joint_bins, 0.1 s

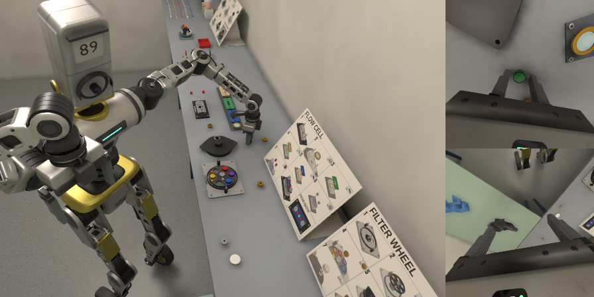R joints 159 47 -119 99 -43 109 -132, 327 -236 1313, 0 0 -100, 0 100 0, 110. L joints 59 94 -89 86 95 -61 5, 295 581 868, -1 0 -100, -25 97 0, 40. Torso joints 463. Base. Camera 769 -427 1833, -38 62 -68, 84 55 3

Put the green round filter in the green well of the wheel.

128 128 128 128 128 128 128 255 128 128 128 128 128 128 128 0 128 128 128 128
